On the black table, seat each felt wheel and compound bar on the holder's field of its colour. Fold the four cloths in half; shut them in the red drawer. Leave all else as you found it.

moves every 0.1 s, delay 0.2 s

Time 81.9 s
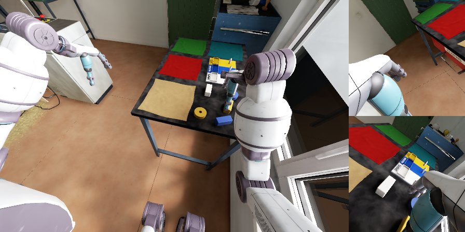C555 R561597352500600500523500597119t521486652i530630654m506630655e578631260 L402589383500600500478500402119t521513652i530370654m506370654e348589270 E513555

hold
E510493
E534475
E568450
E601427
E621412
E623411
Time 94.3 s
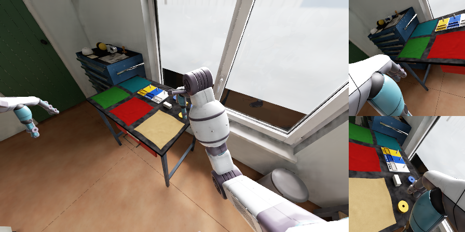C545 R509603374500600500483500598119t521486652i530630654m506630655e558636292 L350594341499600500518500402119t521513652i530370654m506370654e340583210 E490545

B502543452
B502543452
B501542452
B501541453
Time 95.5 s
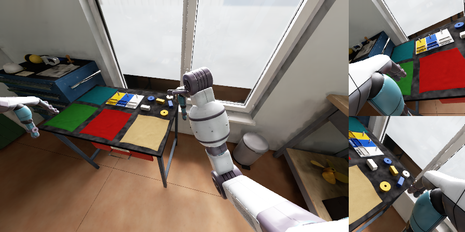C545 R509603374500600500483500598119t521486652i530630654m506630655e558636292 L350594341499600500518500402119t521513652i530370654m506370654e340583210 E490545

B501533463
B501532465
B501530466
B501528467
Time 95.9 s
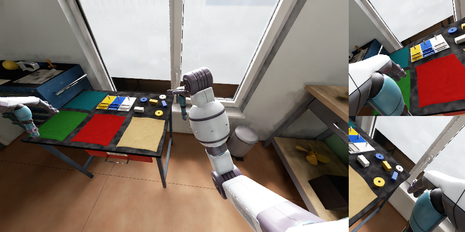C545 R509603374500600500483500598119t521486652i530630654m506630655e558636292 L350594341499600500518500402119t521513652i530370654m506370654e340583210 E490545

B501527469
B501526471
B500524473
B500522475
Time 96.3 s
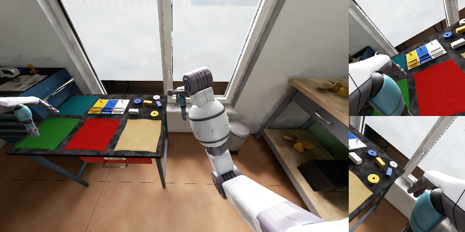C545 R509603374500600500483500598119t521486652i530630654m506630655e558636292 L350594341499600500518500402119t521513652i530370654m506370654e340583210 E490545

B500521477
B501519478
B501517480
B500515483
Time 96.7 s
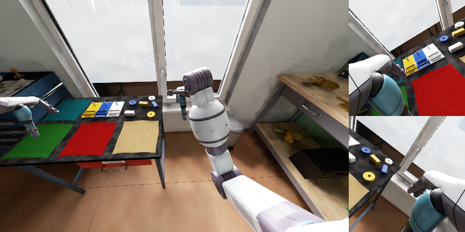C545 R509603374500600500483500598119t521486652i530630654m506630655e558636292 L350594341499600500518500402119t521513652i530370654m506370654e340583210 E490545

B500513485
B500512487
B500510489
B500508491
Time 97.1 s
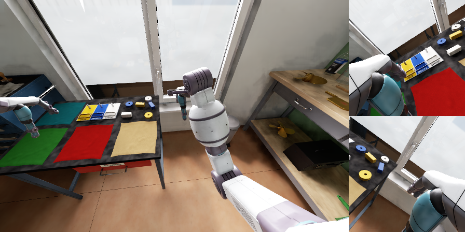C545 R509603374500600500483500598119t521486652i530630654m506630655e558636292 L350594341499600500518500402119t521513652i530370654m506370654e340583210 E490545

B500505493
B500504496
hold
B500502500
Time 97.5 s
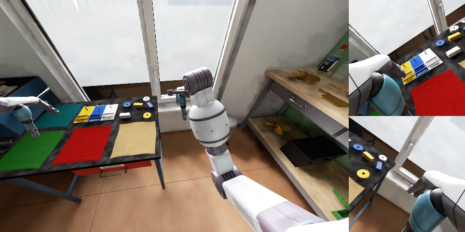C545 R509603374500600500483500598119t521486652i530630654m506630655e558636292 L350594341500600500518500402119t521513652i530370654m506370654e340583210 E490545

B501504500
B501507499
B502511500
B502515500
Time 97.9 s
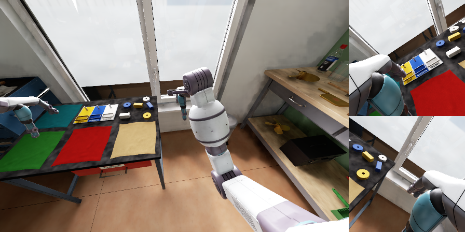C545 R508603374500600500483500598119t521486652i530630654m506630655e557636292 L350594341499600500518500402119t521513652i530370654m506370654e339583210 E490545

B502519500
B503522500
B503525500
B504528500
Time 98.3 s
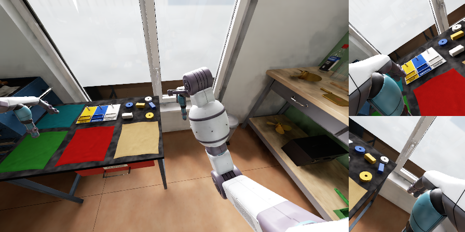C545 R508603374500600500483500598119t521486652i530630654m506630655e558636292 L350594341499600500518500402119t521513652i530370654m506370654e340583210 E490545

B504531500
B505533500
B505535500
B505537500
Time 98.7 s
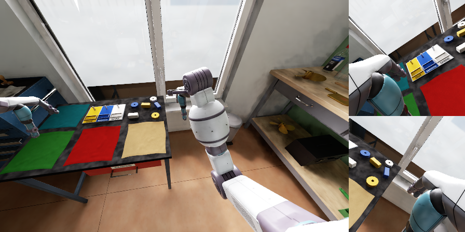C545 R508603374500600500483500598119t521486652i530630654m506630655e557636292 L350594341499600500518500402119t521513652i530370654m506370654e339583210 E490545

B505539500
B505540500
B505541500
B506541500
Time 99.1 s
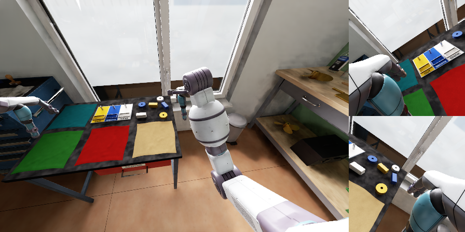C545 R508603374500600500483500598119t521486652i530630654m506630655e558636292 L350594341499600500518500402119t521513652i530370654m506370654e340583210 E490545

B506541500
B506541500
B505540500
B505540500
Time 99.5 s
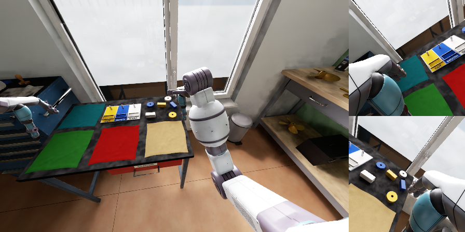C545 R509603374500600500483500598119t521486652i530630654m506630655e558636292 L350594341499600500518500402119t521513652i530370654m506370654e340583210 E490545

B505538500
B505537500
B505535500
B505533500
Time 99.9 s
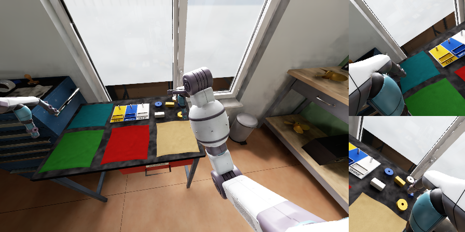C545 R509603374500600500483500598119t521486652i530630654m506630655e558636292 L350594341499600500518500402119t521513652i530370654m506370654e340583210 E490545

B504530500
B503528500
B503525500
B503522500
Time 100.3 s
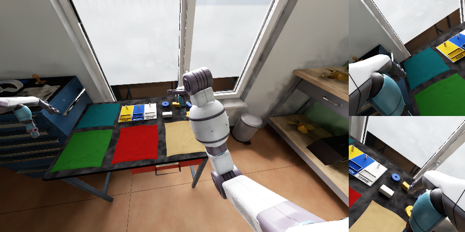C545 R509603374500600500483500598119t521486652i530630654m506630655e558636292 L350594341500600500518500402119t521513652i530370654m506370654e340583210 E490545

B503518500
B502515500
B502511500
B501507500
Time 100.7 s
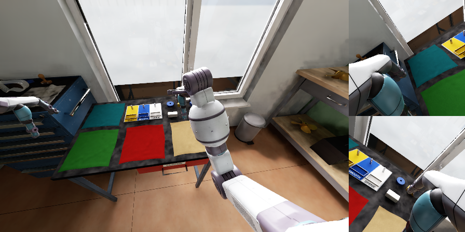C545 R509603374500600500483500598119t521486652i530630654m506630655e558636292 L350594341500600500518500402119t521513652i530370654m506370654e340583210 E490545

B500503500
hold
hold
hold
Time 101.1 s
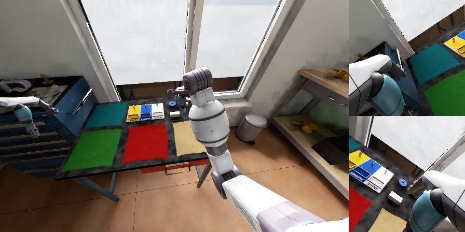C545 R509603374500600500483500598119t521486652i530630654m506630655e558636292 L350594341500600500518500402119t521513652i530370654m506370654e340583210 E490545

hold
hold
hold
hold
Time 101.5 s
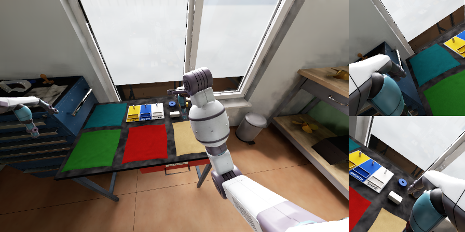C545 R509603374500600500483500598119t521486652i530630654m506630655e558636292 L350594341499600500518500402119t521513652i530370654m506370654e340583210 E490545

R500501502t500501500i500499500m500499500e505498502
R499502505t500504501i500496501m500496500e511496504
R497504509t500507501i500493501m500492500e517494508
R496507513t500509501i500491501m500490500e521492510
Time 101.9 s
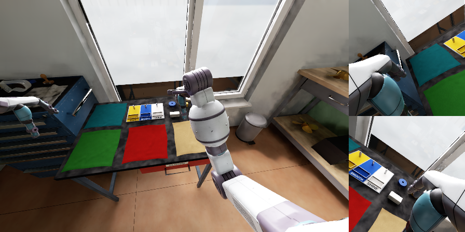C545 R508603374500600500483500599119t521487652i530629654m506630655e558636292 L350594341499600500518500402119t521513652i530370654m506370654e340583210 E490545

R496510519500501500500t500511500i500490500m500489500e521490511
R494511523t500511500i500490500m500489500e512492509
R493512525500501501500t500511500i500490500m500489500
R493513525500501501500t500511500i500490500m500489500
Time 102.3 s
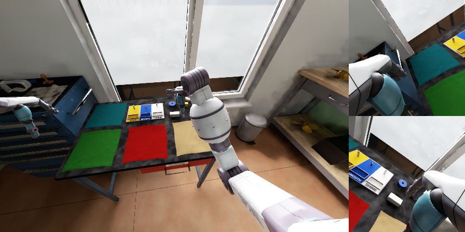C545 R507606379500600500483500599102t522497653i530619655m506620654e566632296 L350594341499600500518500402119t521513652i530370654m506370654e340583210 E490545

R493512525t500511500i500489500m500489500
R493512525501501500500t500511500i500489500m500489500
R493513525t500503500i500499500m500499500
R493513525501501500500t500512499i500494499m500496499
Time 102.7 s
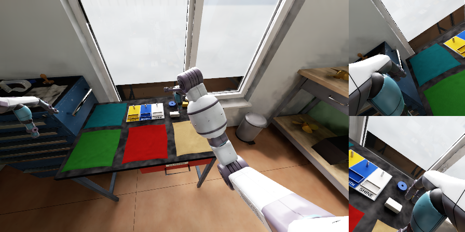C545 R504610390500600499485501599075t522510653i530606655m506606654e565630299 L350594341499600500518500402119t521513652i530370654m506370654e340583210 E490545

R493514524501501500500t500499500i500498500m500498500e504493508
R493515523501501500500t500499500i500499500m500499500e512490510
R496519521t500507500i500494500m500496500e510493506
R496523517t500501500i500499500m500499500e502500500
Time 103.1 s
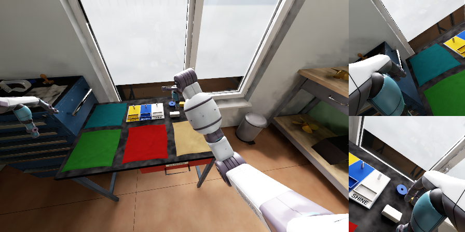C545 R501616400500600499486501599059t522520653i530598654m506600654e564628302 L350594341499600500518500402119t521513652i530370654m506370654e340583210 E490545

R497525512e500505495
R497526507t500496500e500507492
R499523504e501507491
R500520502i500501500e501506492
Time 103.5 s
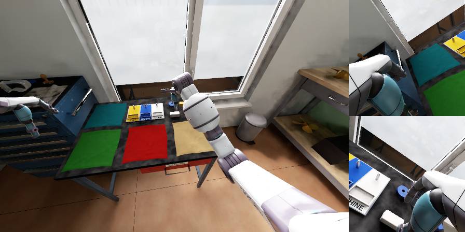C545 R500624407501600499486501599057t521520653i530597655m506598654e566626304 L350594341499600500518500402119t521513652i530370654m506370654e340583210 E490545

R500513501e502505494
R500508501
hold
hold
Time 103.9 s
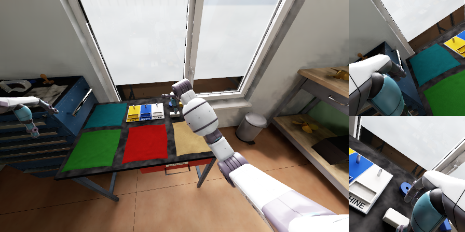C545 R499632408500600500486500599060t521518653i530598655m506598654e566629301 L350594341499600500518500402119t521513652i530370654m506370654e340583210 E490545

R500500500
hold
R500501500t500502500i500498500m500499500
R500502500t500505500i500495500m500495500
R500504500
R500508500500501500500i500498500m500499500
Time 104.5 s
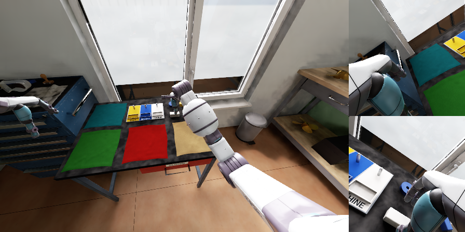C545 R499633408500600500486500599059t521518653i530598655m506598654e566629301 L350594341499600500518500402119t521513652i530370654m506370654e340583210 E490545

R500512499t500499500i500499500m500499500
R499517499t500501500i500498500
R499520499t500505500i500495500m500497500
R499519500500500501500t500501500i500499500m500500501
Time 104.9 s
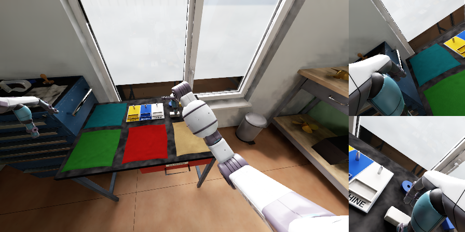C545 R499636408500600500487500599051t522522653i530594655m506595654e566630299 L350594341499600500518500402119t521513652i530370654m506370654e340583210 E490545

R500515500i500501500m500500501
R500510500m500501500
R500506499
R500503500
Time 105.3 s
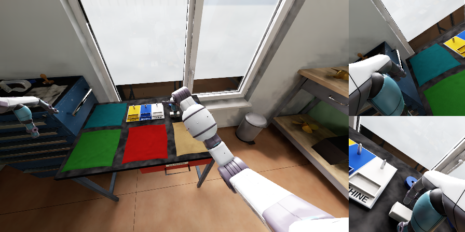C545 R499644408500600500487500599048t522524653i530592655m506594655e566632297 L350594341499600500518500402119t521513652i530370654m506370654e340583210 E490545

hold
hold
Rt500502500i500498500m500498500
Rt500505500i500495500m500495500
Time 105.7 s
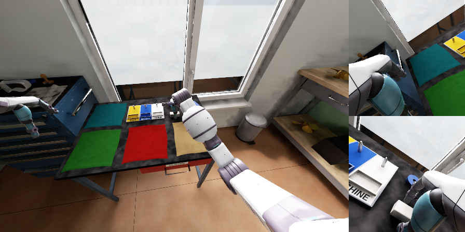C545 R499646408500600500487500599050t521523653i530593655m506594654e566633296 L350594341499600500518500402119t521513652i530370654m506370654e340583210 E490545

Ri500495500
Rt500504500i500495500m500495500
Rt500504500i500495500m500495500
Ri500495500m500495500
Rt500504500i500494500m500495500
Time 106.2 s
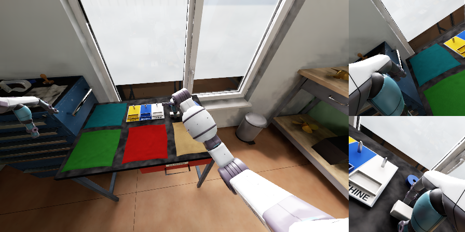C545 R499646408499600500487500599040t522528653i530588655m506589654e566633296 L350594341499600500518500402119t521513652i530370654m506370654e340583210 E490545

Rt500504500i500494500m500495500
Rt500504500i500494500m500495500
Rt500504500i500499500m500495500
Rt500499500m500498500
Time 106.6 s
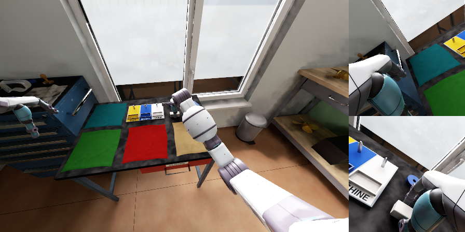C545 R499646408499600500487500599030t522532653i530581655m506582654e566633296 L350594341499600500518500402119t521513652i530370654m506370654e340583210 E490545

Rt500505499i500495499m500499499
Rt500510497i500491497m500498498
Rt501515496i500489497m500496498
hold
hold
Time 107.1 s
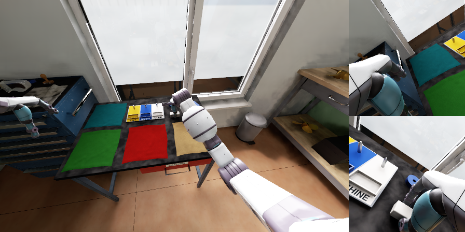C545 R499646408499600500487500599026t522533653i530579655m506580654e566632296 L350594341499600500518500402119t521513652i530370654m506370654e340583210 E490545

Rm500496499
hold
hold
R500497500
R500493500
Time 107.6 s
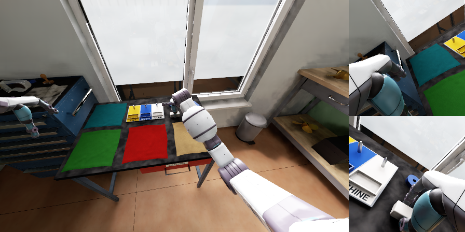C545 R499646408499600500487500599025t521534653i530579655m506580654e566633296 L350594341499600500518500402119t521513652i530370654m506370654e340583210 E490545

R500486500
R499481500
R493477500
R484477500
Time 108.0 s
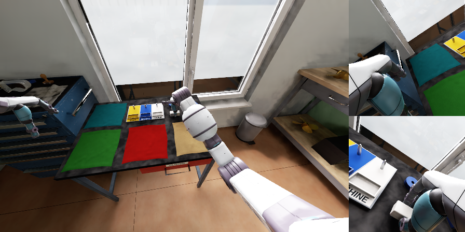C545 R499642408499600500487500599025t521534653i530579655m506580654e566632297 L350594341499600500518500402119t521513652i530370654m506370654e340583210 E490545

R474482501e488489515
R468490501e494485518
R466496501500499500500e497484518
R466497501e497484519
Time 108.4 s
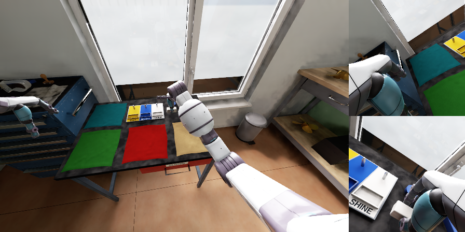C545 R491634408499600500487500599025t521534653i530579655m506580654e562629301 L350594341499600500518500402119t521513652i530370654m506370654e340583210 E490545

R465497501e494484518
R466498501e494483519
R466501500e488487513
R470506500e484494506
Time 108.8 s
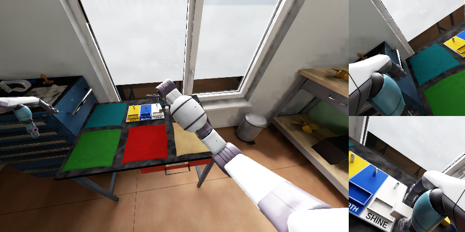C545 R477633409500600500487500599025t521534653i530579655m506580654e560622309 L350594341499600500518500402119t521513652i530370654m506370654e340583210 E490545

R479512500500499501500
R491517500
R498516500
R500509500
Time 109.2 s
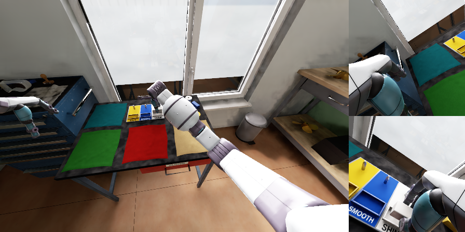C545 R467636409500600500486500599025t521534653i530579655m506580654e555619313 L350594341499600500518500402119t521513652i530370654m506370654e340583210 E490545

R500503500
hold
hold
hold
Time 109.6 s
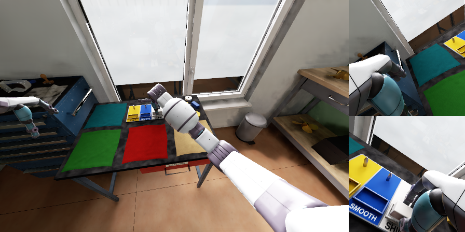C545 R466640409499600500486500599025t521534653i530579655m506580654e555620311 L350594341499600500518500402119t521513652i530370654m506370654e340583210 E490545

hold
R501501500t503513497i499490497m500495498
R500503500
R500504500
R499503500
R500503500
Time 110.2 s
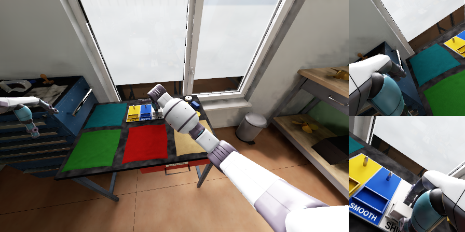C545 R466641409499600500486500599025t522534653i529579655m506579654e555621311 L350594341499600500518500402119t521513652i530370654m506370654e340583210 E490545

R500504500
R500505500
R500500500
Rt501513497i500489497m500497499
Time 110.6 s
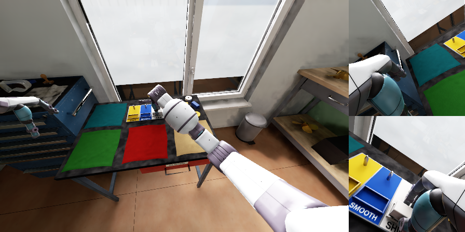C545 R466642409499600500486500599025t523534653i529579655m506579654e555621311 L350594341499600500518500402119t521513652i530370654m506370654e340583210 E490545

R500500500
hold
hold
hold
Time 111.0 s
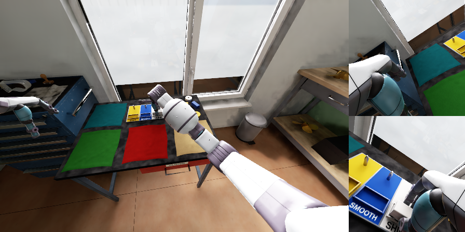C545 R466641409499600500486500599025t522534653i529579655m506579654e555621311 L350594341499600500518500402119t521513652i530370654m506370654e340583210 E490545

hold
R501500500
hold
R502500501
hold
R501502501t500513497
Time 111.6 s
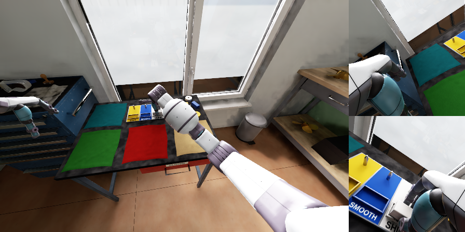C545 R467641409499600500486500599025t522534653i529579655m506579654e555621311 L350594341499600500518500402119t521513652i530370654m506370654e340583210 E490545

R500503500
R500504500
R500500500
hold
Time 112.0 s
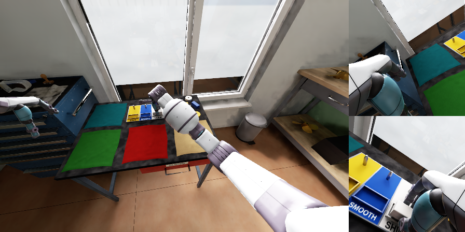C545 R467642409499600500486500599025t522534653i529579655m506579654e555621311 L350594341499600500518500402119t521513652i530370654m506370654e340583210 E490545

hold
hold
hold
hold
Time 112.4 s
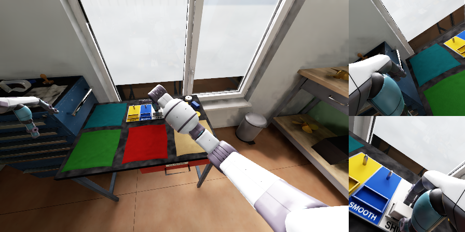C545 R467642409499600500486500599025t521534653i529579655m506580654e555621310 L350594341499600500518500402119t521513652i530370654m506370654e340583210 E490545

hold
R500500500
R500501500
R500502500
R500502500
R500502500
R500503500
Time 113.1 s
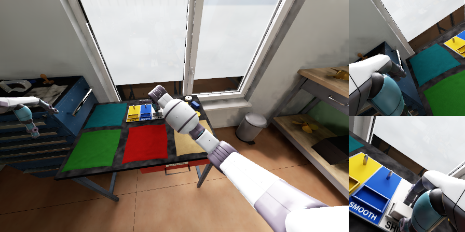C545 R467642409499600500486500599025t521534653i529579655m506580654e555621310 L350594341499600500518500402119t521513652i530370654m506370654e340583210 E490545

R500503500
R500503500
R500503499
R500504499
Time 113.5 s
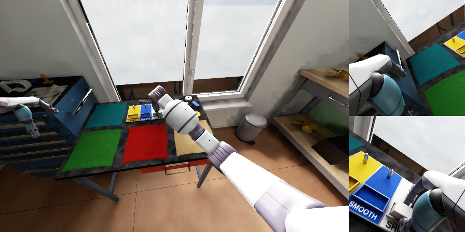C545 R467643409499600500486500599025t521534653i529579655m506579654e555621310 L350594341499600500518500402119t521513652i530370654m506370654e340583210 E490545

hold
R500500500
hold
hold
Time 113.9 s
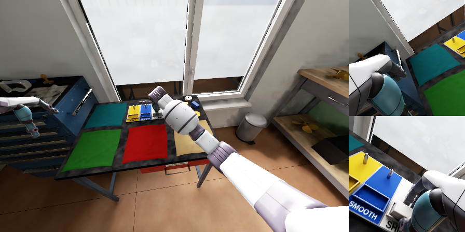C545 R467643409499600501486499599025t521533653i529579655m506579653e555622310 L350594341499600500518500402119t521513652i530370654m506370654e340583210 E490545

hold
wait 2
Rt501509498i500493498m500497499
Rt500502500i500498500m500499500
Rt500499500i500501500m500501500
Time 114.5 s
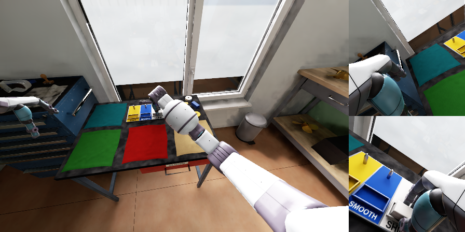C545 R467643409499600500486500599025t521534653i529579655m505579654e555621310 L350594341499600500518500402119t521513652i530370654m506370654e340583210 E490545

hold
Rt500500499i500501500m500502500
Rt500500499i500501500m500502500
Rt500497500i500504500m500505501
